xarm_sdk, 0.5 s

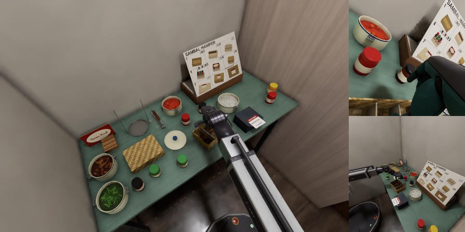R 634 -355 111, 11 -14 -98, 77 -62 18, 41, tips 15 7 122, 15 88 122, 6 36 87, -9 32 78, -18 32 70. Base. Camera 320 120 847, 49 -40 -77, -72 -68 -11
arm.set_servo_cartesian([633.6, -355.0, 111.4, 169.8, 2.3, 50.8])
arm.set_gripper_position(370)
arm.move_thumb(15.1, 6.6, 122.0)
arm.move_index(14.6, 87.9, 122.2)
arm.move_middle(6.4, 36.2, 87.1)
arm.move_ring(-9.1, 31.6, 78.4)
arm.move_little(-18.4, 32.4, 70.4)
base.move(0.0, 0.0, 0.0)

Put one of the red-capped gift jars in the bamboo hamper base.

arm.set_servo_cartesian([667.2, -344.9, 120.2, 169.4, 10.6, 71.5])
arm.set_gripper_position(371)
arm.move_thumb(15.0, 6.4, 121.8)
arm.move_index(15.6, 86.9, 122.2)
arm.move_middle(6.3, 36.4, 87.3)
arm.move_ring(-9.4, 31.6, 78.2)
arm.move_little(-17.6, 32.0, 70.5)
